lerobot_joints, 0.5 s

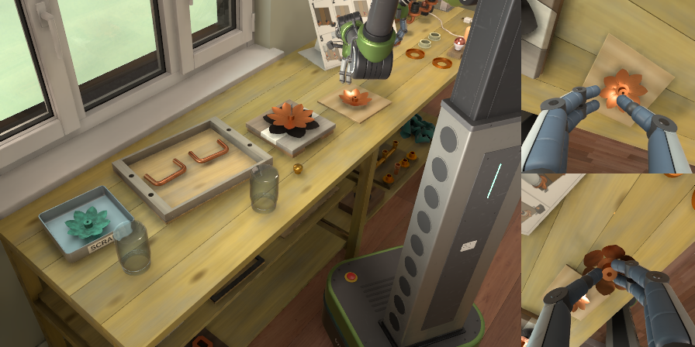R joints 5 35 45 40 -75 93, 679 -208 169, 0 0 -100, -30 -95 0, 12, tips 0 -15 145, 12 13 146, -12 14 146. L joints -19 7 80 18 -50 152, 535 40 125, 0 0 -100, 77 -64 0, 23, tips 0 21 146, 12 -19 147, -12 -19 146. Torso joints 793. Base. Camera -914 877 1059, 72 -26 -64, -33 -95 1
{"right_j1.pos": 5.4, "right_j2.pos": 35.1, "right_j3.pos": 45.1, "right_j4.pos": 40.4, "right_j5.pos": -74.6, "right_j6.pos": 93.0, "right_grip.pos": 9, "right_thumb_x.pos": 0.0, "right_thumb_y.pos": -15.4, "right_thumb_z.pos": 145.3, "right_index_x.pos": 11.5, "right_index_y.pos": 12.9, "right_index_z.pos": 146.3, "right_middle_x.pos": -11.5, "right_middle_y.pos": 14.2, "right_middle_z.pos": 146.4, "left_j1.pos": -18.7, "left_j2.pos": 6.8, "left_j3.pos": 79.9, "left_j4.pos": 17.7, "left_j5.pos": -50.1, "left_j6.pos": 151.8, "left_grip.pos": 18, "left_thumb_x.pos": 0.0, "left_thumb_y.pos": 20.7, "left_thumb_z.pos": 145.6, "left_index_x.pos": 11.5, "left_index_y.pos": -19.4, "left_index_z.pos": 146.7, "left_middle_x.pos": -11.5, "left_middle_y.pos": -19.0, "left_middle_z.pos": 146.5, "t1.pos": 792.6, "forward.pos": 0.0, "left.pos": 0.0, "turn_left.pos": 0.0}

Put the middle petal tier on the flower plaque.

{"right_j1.pos": 5.4, "right_j2.pos": 35.0, "right_j3.pos": 45.3, "right_j4.pos": 40.4, "right_j5.pos": -74.7, "right_j6.pos": 93.1, "right_grip.pos": 0, "right_thumb_x.pos": 0.0, "right_thumb_y.pos": -10.6, "right_thumb_z.pos": 143.5, "right_index_x.pos": 11.5, "right_index_y.pos": 8.3, "right_index_z.pos": 144.7, "right_middle_x.pos": -11.5, "right_middle_y.pos": 10.9, "right_middle_z.pos": 145.3, "left_j1.pos": -23.8, "left_j2.pos": 14.7, "left_j3.pos": 59.0, "left_j4.pos": 20.4, "left_j5.pos": -37.0, "left_j6.pos": 148.5, "left_grip.pos": 18, "left_thumb_x.pos": 0.0, "left_thumb_y.pos": 21.1, "left_thumb_z.pos": 146.1, "left_index_x.pos": 11.5, "left_index_y.pos": -20.0, "left_index_z.pos": 146.7, "left_middle_x.pos": -11.5, "left_middle_y.pos": -18.9, "left_middle_z.pos": 146.5, "t1.pos": 792.6, "forward.pos": 0.0, "left.pos": 0.0, "turn_left.pos": 0.0}
